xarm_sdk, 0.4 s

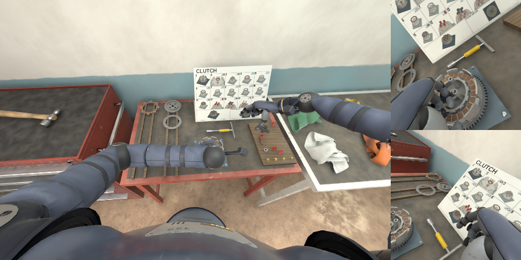R 554 -210 968, -14 34 -93, 72 68 14, 54, tips 15 0 124, 15 94 125, 6 44 74, -10 40 66, -21 39 60. L 405 -50 870, -6 -9 -99, -98 -17 8, 15, tips 17 -26 106, 17 -68 108, 7 -44 67, -10 -42 59, -22 -41 54. Base. Camera 122 6 1475, 58 5 -82, 8 -100 0
right.set_servo_cartesian([554.5, -209.6, 968.2, 171.5, -19.6, 136.6])
right.set_gripper_position(478)
right.move_thumb(15.2, 0.0, 123.8)
right.move_index(15.3, 94.4, 125.2)
right.move_middle(6.2, 43.8, 74.1)
right.move_ring(-9.5, 40.0, 65.5)
right.move_little(-21.5, 39.2, 59.5)
left.set_servo_cartesian([405.4, -50.2, 869.7, 175.7, -4.7, -79.7])
left.set_gripper_position(129)
left.move_thumb(16.8, -26.2, 106.5)
left.move_index(17.1, -67.7, 107.9)
left.move_middle(6.8, -44.0, 67.3)
left.move_ring(-9.9, -42.4, 59.0)
left.move_little(-22.0, -41.5, 53.6)
base.move(0.0, 0.0, 0.0)

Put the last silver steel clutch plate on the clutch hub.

right.set_servo_cartesian([554.6, -209.5, 968.1, 171.5, -19.6, 136.6])
right.set_gripper_position(476)
right.move_thumb(15.2, 0.3, 123.7)
right.move_middle(6.2, 43.1, 73.5)
right.move_ring(-9.5, 39.9, 65.5)
right.move_little(-20.8, 38.8, 59.6)
left.set_servo_cartesian([406.5, -49.3, 880.6, 175.6, -4.7, -79.7])
left.set_gripper_position(128)
left.move_thumb(16.8, -26.7, 106.0)
left.move_index(16.8, -68.2, 108.0)
left.move_middle(5.5, -43.6, 74.3)
left.move_ring(-9.9, -39.8, 64.1)
left.move_little(-21.0, -39.5, 58.6)
base.move(0.1, 0.0, 0.0)
